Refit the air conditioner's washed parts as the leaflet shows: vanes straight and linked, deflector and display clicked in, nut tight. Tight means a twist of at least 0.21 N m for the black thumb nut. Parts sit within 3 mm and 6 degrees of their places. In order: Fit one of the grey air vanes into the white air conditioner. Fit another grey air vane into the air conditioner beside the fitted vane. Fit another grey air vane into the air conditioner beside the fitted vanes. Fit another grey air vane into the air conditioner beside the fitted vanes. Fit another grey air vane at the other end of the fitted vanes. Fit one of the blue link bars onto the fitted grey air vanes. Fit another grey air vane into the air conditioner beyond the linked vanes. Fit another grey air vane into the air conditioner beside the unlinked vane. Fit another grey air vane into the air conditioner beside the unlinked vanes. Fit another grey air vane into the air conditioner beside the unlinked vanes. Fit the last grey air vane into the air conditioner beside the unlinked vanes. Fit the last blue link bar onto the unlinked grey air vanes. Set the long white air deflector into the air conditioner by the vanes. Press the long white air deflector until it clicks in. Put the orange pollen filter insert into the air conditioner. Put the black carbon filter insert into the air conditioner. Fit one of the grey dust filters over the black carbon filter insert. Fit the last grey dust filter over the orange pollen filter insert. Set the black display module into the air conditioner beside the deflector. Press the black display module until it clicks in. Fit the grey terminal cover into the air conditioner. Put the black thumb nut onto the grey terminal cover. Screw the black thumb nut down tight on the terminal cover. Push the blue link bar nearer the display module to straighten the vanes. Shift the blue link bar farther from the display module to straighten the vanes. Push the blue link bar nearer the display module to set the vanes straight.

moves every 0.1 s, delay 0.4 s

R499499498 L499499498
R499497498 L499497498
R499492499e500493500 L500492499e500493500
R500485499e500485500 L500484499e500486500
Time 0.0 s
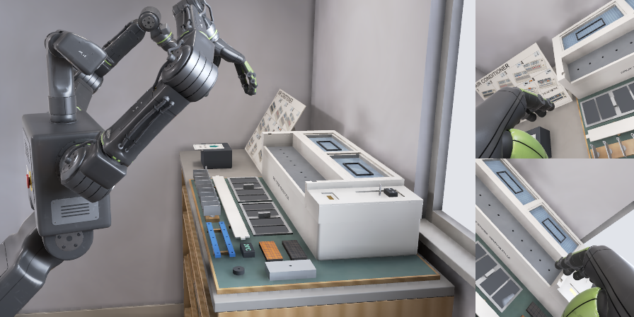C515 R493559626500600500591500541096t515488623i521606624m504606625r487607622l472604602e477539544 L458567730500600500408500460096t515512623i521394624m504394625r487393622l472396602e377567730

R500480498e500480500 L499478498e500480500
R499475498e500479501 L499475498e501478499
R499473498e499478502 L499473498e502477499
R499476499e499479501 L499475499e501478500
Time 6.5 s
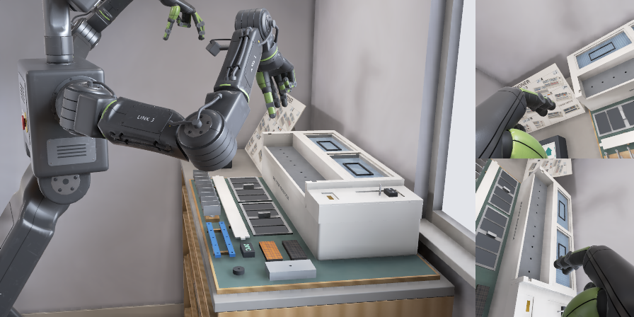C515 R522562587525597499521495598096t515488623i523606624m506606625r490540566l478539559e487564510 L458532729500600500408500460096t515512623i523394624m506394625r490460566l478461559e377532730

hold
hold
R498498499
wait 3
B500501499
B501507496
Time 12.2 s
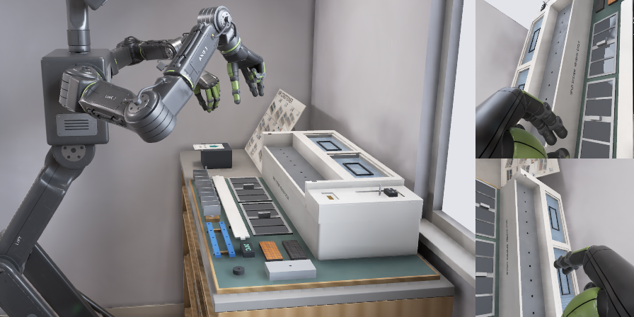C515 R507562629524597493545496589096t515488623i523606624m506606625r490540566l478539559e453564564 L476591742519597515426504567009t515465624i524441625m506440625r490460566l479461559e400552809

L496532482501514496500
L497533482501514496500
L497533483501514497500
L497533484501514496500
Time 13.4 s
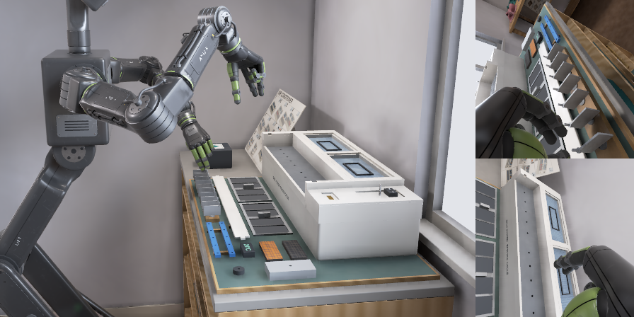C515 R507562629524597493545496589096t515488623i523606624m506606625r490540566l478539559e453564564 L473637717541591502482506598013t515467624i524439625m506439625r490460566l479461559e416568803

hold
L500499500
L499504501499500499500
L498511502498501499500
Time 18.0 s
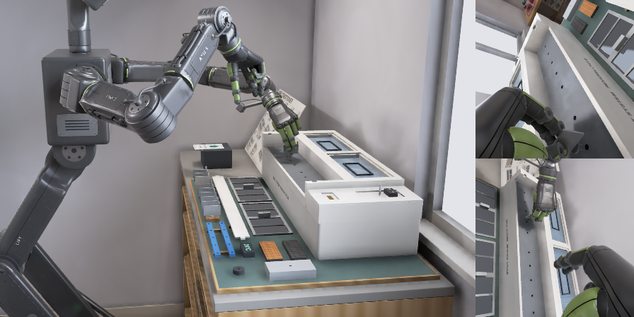C515 R507562629524597493545496589096t515488623i523606624m506606625r490540566l478539559e453564564 L543617711543590497487509599000t516459623i525447625m507448625r490457555l478458551e454565768

hold
L498499501499500500500
hold
hold
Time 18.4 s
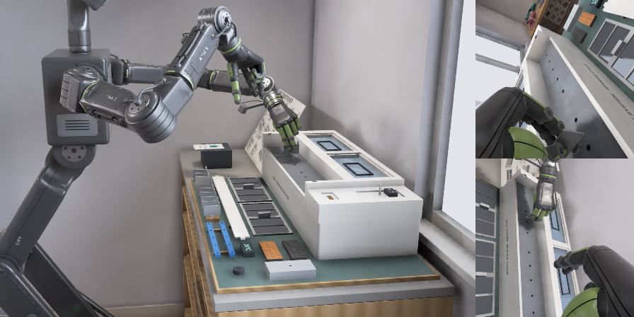C515 R507562629524597493545496589096t515488623i523606624m506606625r490540566l478539559e453564564 L544617711544589490494514599000t516459623i525447625m507448625r490457555l478458551e454568767

L499503501
L499507501
L498508500
L498507501
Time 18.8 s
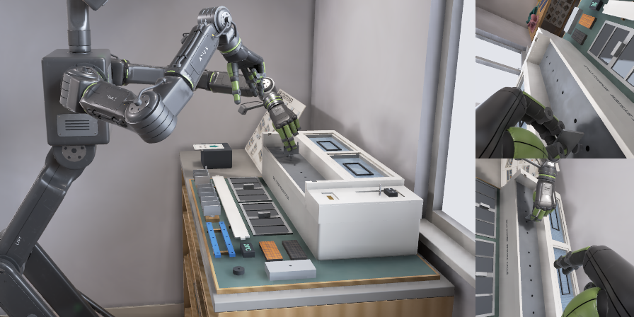C515 R507562629524597493545496589096t515488623i523606624m506606625r490540566l478539559e453564564 L543617711544589488496515599000t516459623i525447625m507448625r490457555l478458551e454569767

hold
hold
hold
hold
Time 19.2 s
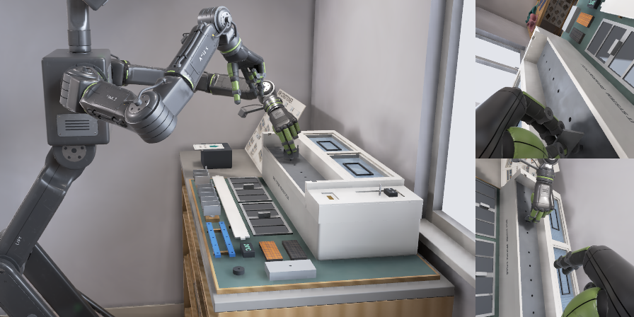C515 R507562629524597493545496589096t515488623i523606624m506606625r490540566l478539559e453564564 L543620711544589488495515599000t516459623i525447625m507448625r490457555l478458551e454571766

L498501500t502469484i494518491m498516490
L498502500t500489496i498506498m499506497
L498502501t500501500i500499500m500499500
L499500501t500503500i499496500m501497500
Lt500504500i500495500m500496500
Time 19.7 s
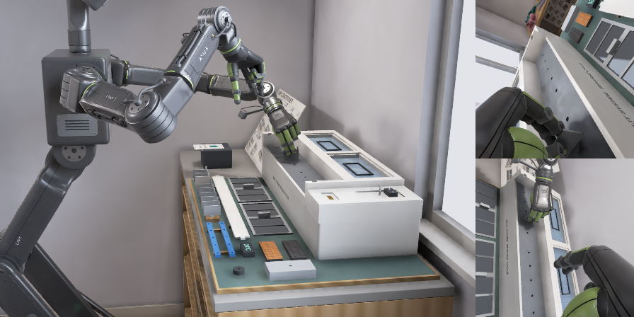C515 R507562629524597493545496589096t515488623i523606624m506606625r490540566l478539559e453564564 L543621711544589488495515599000t516459623i525447625m507448625r490457555l478458551e454572766

L498498501t500506500i500493499m500493499r500501502l500502503
L498489501i499495500m500495500r500502506l500501503
L496480501t500503501m500497500r500501504l501502506
L484477504501500500500r500501507l501501503e493482518
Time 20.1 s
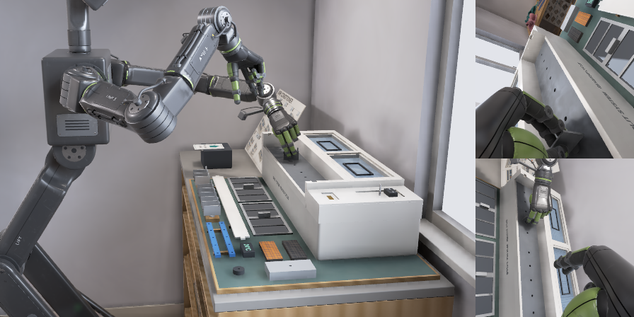C515 R507562629524597493545496589096t515488623i523606624m506606625r490540566l478539559e453564564 L543622711544589489495515599002t516462624i525445625m507445625r490457555l478458551e454572766

L469483508501499500500l501502503
L457493511501498500500r500500504l501501503
L451504512501498501500t499500500r500500502
L449510512501498501500e470493535
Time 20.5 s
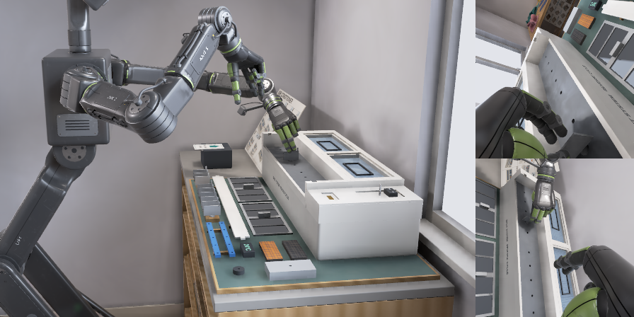C515 R507562629524597493545496589096t515488623i523606624m506606625r490540566l478539559e453564564 L543618711544589488495515599013t516467624i524439625m507439625r490459560l478459554e453570767

L450513511l500500501e471493530
L451514511501499501500
L451516510501498501500
L451517510501498501500
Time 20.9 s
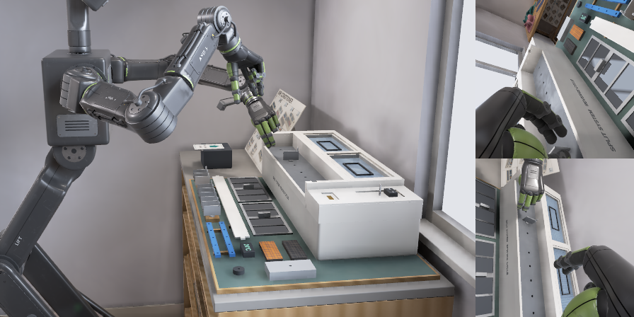C515 R506562629524597493545496589096t515488623i523606624m506606625r490540566l478539559e453564564 L524615715545589492493513599013t515467625i524439625m507439625r490460566l479461559e443564784

L452518511501498501500e473496518
L453519511501498502500
L453521510502498502500
L455523510502498501500
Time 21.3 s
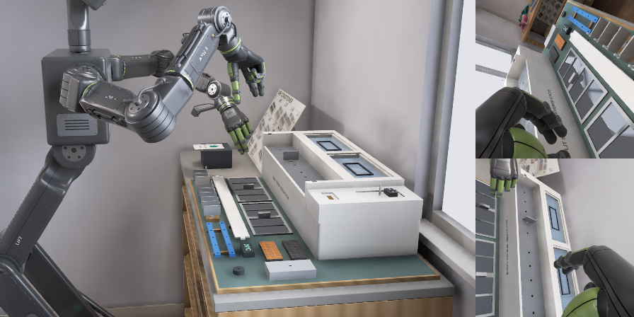C515 R507562629524597493545496589096t515488623i523606624m506606625r490540566l478539559e453564564 L502622720544589494490512599013t515467625i524439625m507439625r490460566l479461559e430561796

L459524509501498501500
L470522507
L481519504
L491511502
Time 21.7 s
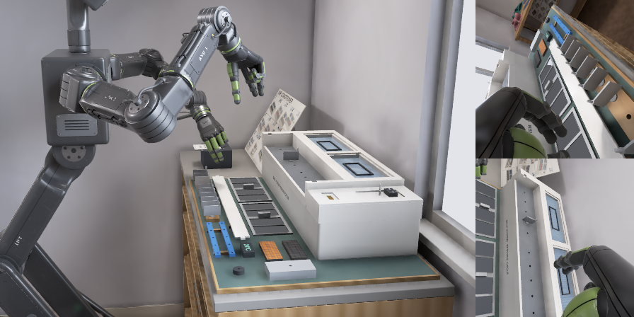C515 R507562629524597493545496589096t515488623i523606624m506606625r490540566l478539559e453564564 L484630724543590497487510599013t515467625i524439625m507439625r490460566l479461559e417561804

hold
hold
hold
hold
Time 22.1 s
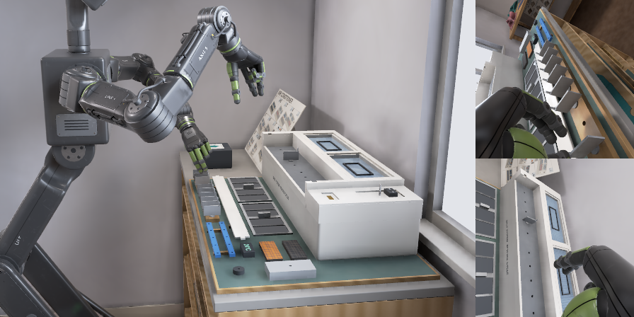C515 R507562629524597493545496589096t515488623i523606624m506606625r490540566l478539559e453564564 L471641727542591498485509598013t515467625i524439625m507439625r490460566l479461559e408566807

hold
L499507499
L499514499501500500500t500494500i500505500m500505500
L499517500
L500515500t500494500i500506500m500505500
L499508500t500495500i500506500m500505500
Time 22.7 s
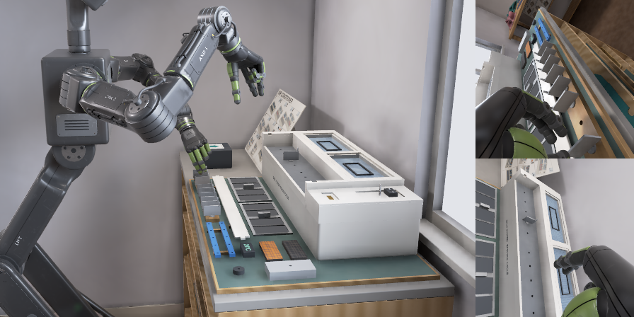C515 R507562629524597493545496589096t515488623i523606624m506606625r490540566l478539559e453564564 L471641727542591498485509599013t515467625i524439625m507439625r490460566l479461559e407566807

L499502500t500495500i500506500m500505500
Lt501497499i499502499m499501500
L499498500t503480492i497508496m499507496r500500499l500499499
L499490500t506463480i496516492m498515490r500500497l501500498
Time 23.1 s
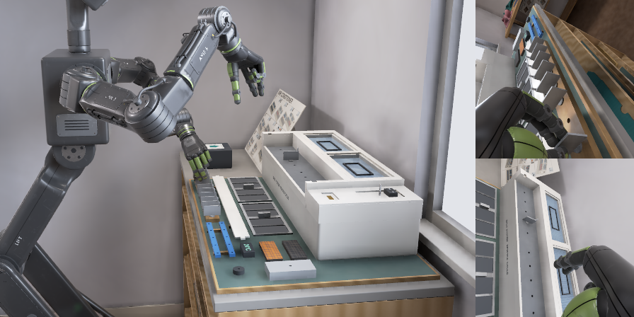C515 R507562629524597493545496589096t515488623i523606624m506606625r490540566l478539559e453564564 L470647727542591499485508599004t515462625i524443626m507443625r490460566l479461559e409570806

L501479500t508455470i495523487m498522485l501500497
L508469499t507457471i493522488r500500497l501500497
L517462498499501499500t507456471m496524485r500500497
L527463497499502499500t509457472i494522488r500500497l500500498e515478496
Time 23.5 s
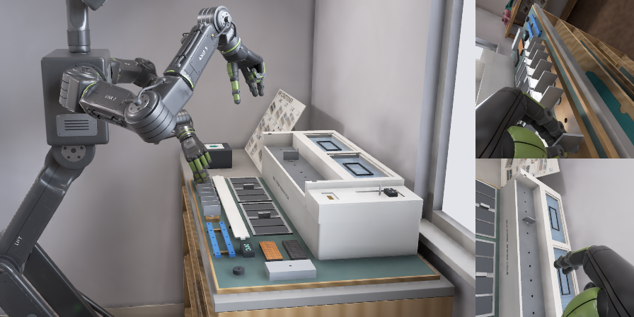C515 R507562629524597493545496589096t515488623i523606624m506606625r490540566l478539559e453564564 L471648727542591499485508599000t514460625i523447626m506446626r490460566l479461559e409570806

L536468497499502499500r500500497l500500498e523482492
Re500498500 L542473497499502500500e525489489
L544476497498502500500r500499497l500499498e526497487
L545479497498502499500e526502486
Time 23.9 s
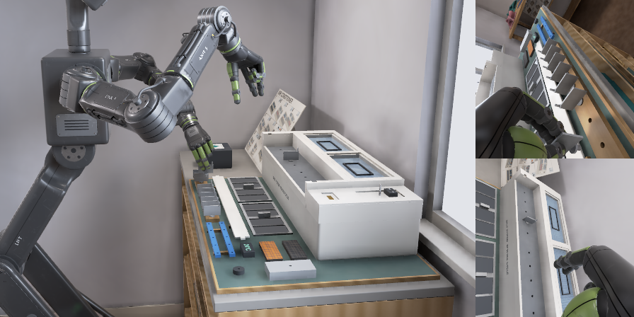C515 R507562629524597493545496589096t515488623i523606624m506606625r490540566l478539559e453564564 L475636727543590498486509599000t513457624i523448625m506445625r490460562l479461556e409564806

L546481497498502499500e527504485
L547483497498502499500r500499499l500499499
L547485497499502499500
L548488498499502498500
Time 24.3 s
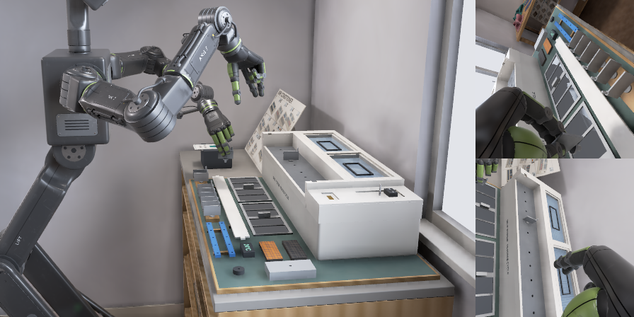C515 R507562629524597492545496589096t515488623i523606624m506606625r490540566l478539559e453564564 L493624726543590496489510599000t513458624i524448625m506445625r490460559l479460553e420559802

L549490498499502498500m498524484r499499499l500499499e533509470
L548494498499501499500e532509466
L546497498499501499500e531510462
L535504498499501499500e524511466
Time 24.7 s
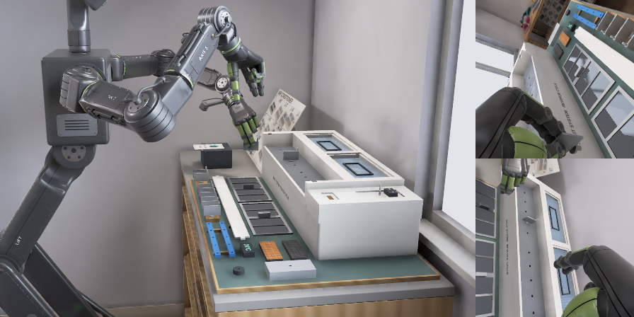C515 R507562629524597493545496589096t515488623i523606624m506606625r490540566l478539559e453564564 L514617725543590492492512599000t513458624i524448625m506445625r490459557l478459552e432561794

L522508499e517510474
L509505501
hold
hold
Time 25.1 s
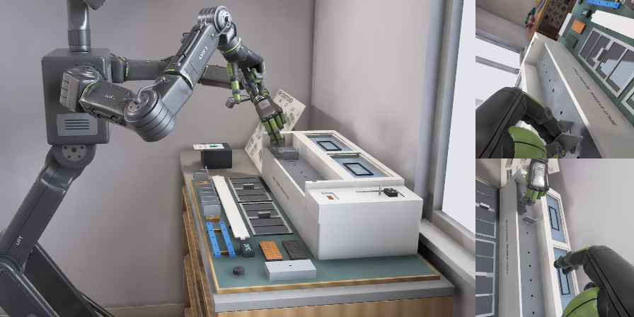C515 R507562629524597493545496589096t515488623i523606624m506606625r490540566l478539559e453563563 L535615723544589489495514599000t513458624i524448625m506445625r490458556l478458551e446565780

L499499502
hold
hold
L498498500500498500500
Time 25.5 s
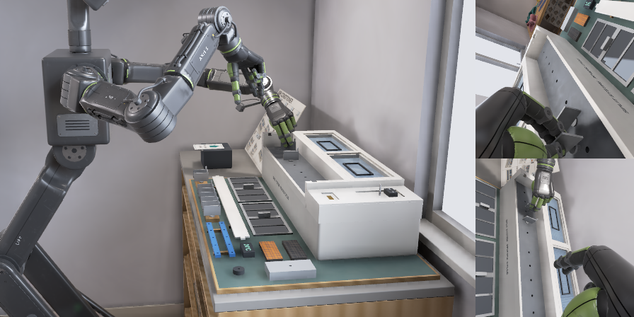C515 R507562629524597493545496589096t515488623i523606624m506606625r490540566l478539559e453564563 L541617723544589489496515599000t513458624i524448625m506445625r490458556l478458551e450568774

L497498500499495500500
L497498501499492501500t511457472r500499500
L498499501499490502500
L498500501499491501500
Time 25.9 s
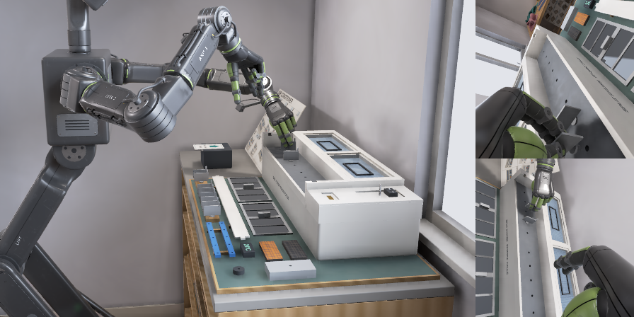C515 R507562629524597493545496589096t515488623i523606624m506606625r490540566l478539559e453564563 L542617723544589489495515599000t513458624i524448625m506445625r490458556l478458551e450568773

L498501500499494501500
L498500500499497500500
hold
hold
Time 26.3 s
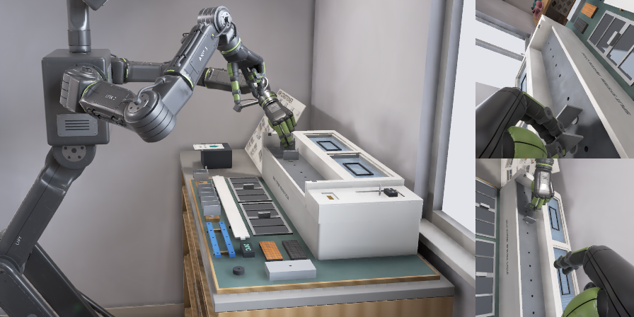C515 R507562629524597493545496589096t515488623i523606624m506606625r490540566l478539559e453564563 L541617723544589493484516598000t514458624i524448625m506445625r490457556l478458551e449567776

hold
L499502501501501500500
L500505500502502501500
L500507500
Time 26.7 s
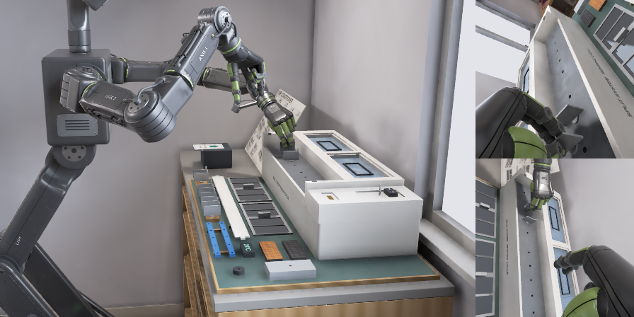C515 R507562629524597493545496589096t515488623i523606624m506606625r490540566l478539559e453564563 L541618723544590494479517596000t514458624i524448625m506445625r490457556l478458551e448566778

L499506500501500500500
L498503500
hold
L498499501
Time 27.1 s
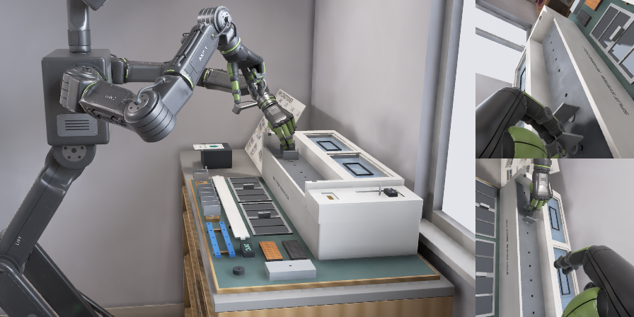C515 R507562629524597493545496589096t515488623i523606624m506606625r490540566l478539559e453564563 L541619723543590495480515597000t514458624i524448625m506445625r490457556l478458551e448567777

Li494523488m498525483
Lt508466481i496517491m499519488
L499501501t502487496i498506498m500507497
L499502500t500501500i500499500m500499500
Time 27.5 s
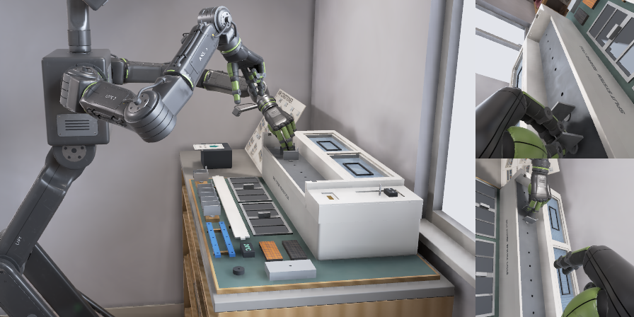C515 R507562629524597493545496589096t515488623i523606624m506606625r490540566l478539559e453564563 L541621723543590496480514597000t514458624i524448625m506445625r490457556l478458551e449568776

L498501500t500503500i501498500m500497500
L498500500t500504499i501496499m500495499
Lt501508499i501493499m500493499r500501502l500502504
L499498501t501507500i500495500m500495500r500502506l500501503
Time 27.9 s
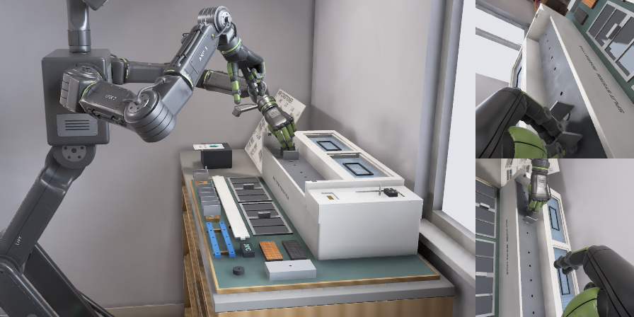C515 R507562629524597493545496589096t515488623i523606624m506606625r490540566l478539559e453564563 L541622723543590496480514597000t514459624i523446626m506445625r490457556l478458551e449568776

L499489501t501504501m500499501r500501504l501502506
L496480501r500501507l501502504e500487503
L484478503l501501503e492481514
L469483506500501500500r500501503l500500502
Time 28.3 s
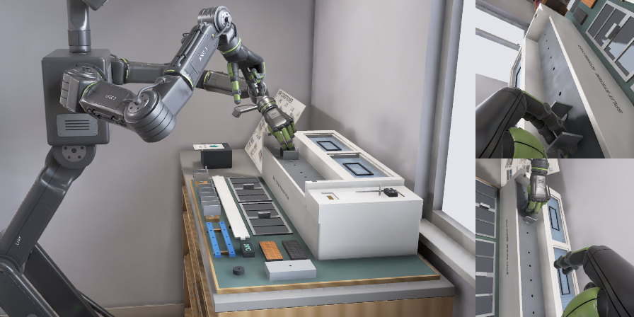C515 R507562629524597493545496589096t515488623i523606624m506606625r490540566l478539559e453564563 L541622723543590496480514597010t514465624i524441625m506439624r490458558l478459553e448568776

L458492510501501500500r500500501
L451505511r500500501l500500502
L450510511501501501500e470495529
Re502502502 L451513510e469495524
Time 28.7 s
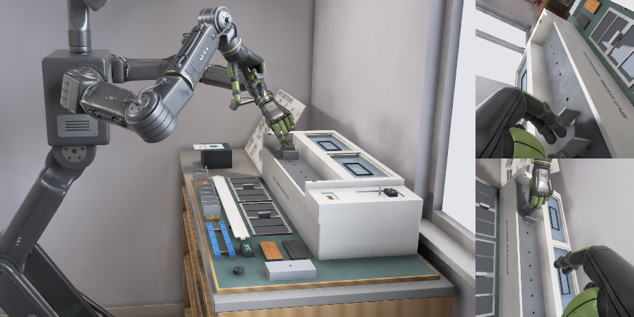C515 R507562629524597493545496589096t515488623i523606624m506606625r490540566l478539559e453564564 L538616723543590496480514597013t515468625i523439625m506439625r490460565l479461557e447563779

L452514509501501500500e470497522
L451516509502501501500e470501520
L452515510e470501517
L452518510501501501500e469502516
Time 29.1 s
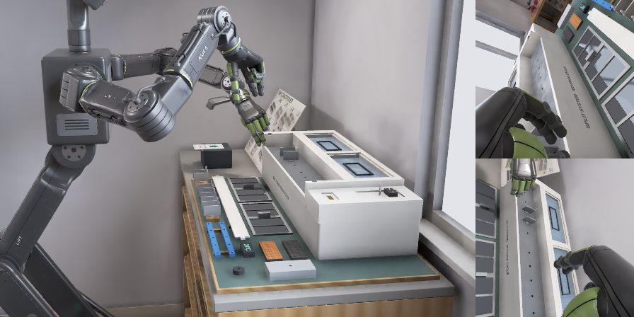C515 R506562629524597493545496589096t515488623i523606624m506606625r490540566l478539559e453564563 L516617728543590497481512597013t515467625i523439625m506439625r490460566l478461560e434559793

L453520510501502500500e470504513
L454521509501502500500
L456523508502501501500
L460525508
